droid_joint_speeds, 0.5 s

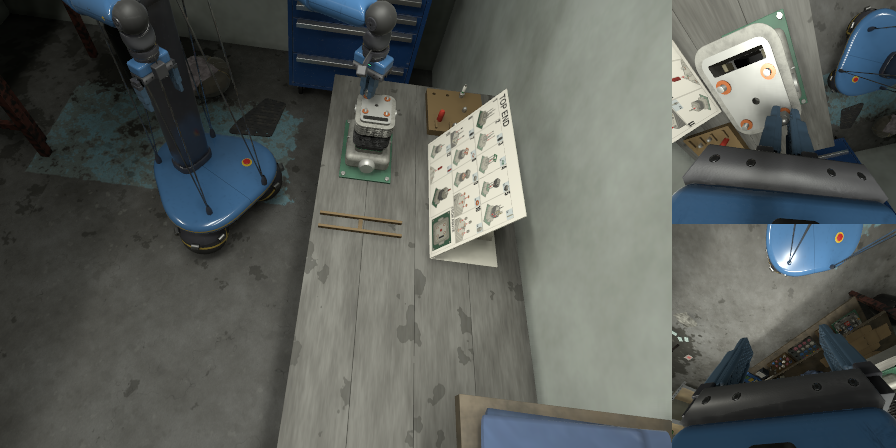R joints 3 -40 143 0 -98 -3, 218 -222 192, 10 0 -99, 0 100 0, 94. L joints -7 37 65 0 -101 98, 641 149 213, 0 0 -100, -100 -2 0, 13. Torso joints 835. Base. Camera 1076 -697 1046, -25 45 -86, 80 60 8

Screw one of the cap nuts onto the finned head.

[0.00, 0.00, 0.00, 0.00, 0.00, 0.00, 0.00, 0.00, 0.00, 0.00, 0.01, 0.00, -2.22, 1.00, 0.000, 0.000, 0.000, 0.000]
